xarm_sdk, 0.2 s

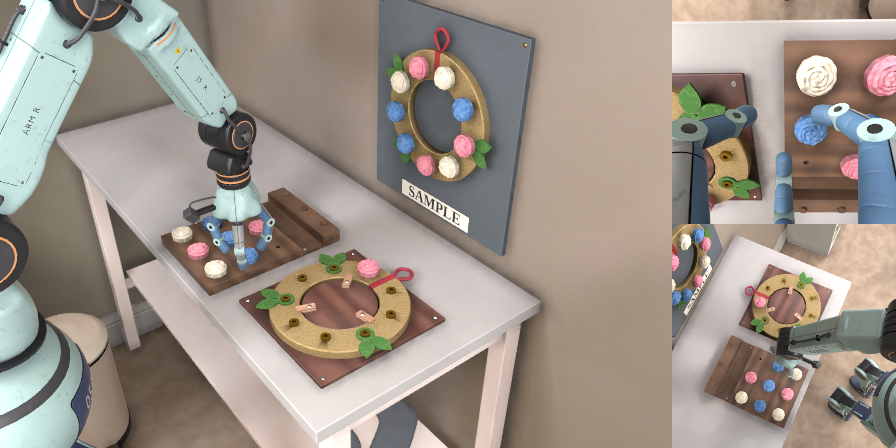R 352 195 51, 1 0 -100, 18 98 0, 59, tips 0 -38 146, 33 19 146, -32 18 146. Base. Camera 253 -860 790, 22 81 -55, 96 -27 -2
arm.set_servo_cartesian([351.7, 195.4, 50.7, -179.9, 0.6, 169.6])
arm.set_gripper_position(352)
arm.move_thumb(0.0, -37.6, 146.2)
arm.move_index(32.7, 18.7, 146.1)
arm.move_middle(-32.2, 18.4, 146.0)
base.move(0.0, 0.0, 0.0)

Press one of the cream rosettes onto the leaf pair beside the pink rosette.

arm.set_servo_cartesian([312.2, 208.6, 41.7, -179.9, 0.2, 169.7])
arm.set_gripper_position(355)
arm.move_thumb(0.0, -38.0, 146.1)
arm.move_index(32.7, 18.9, 146.1)
arm.move_middle(-32.3, 19.0, 145.9)
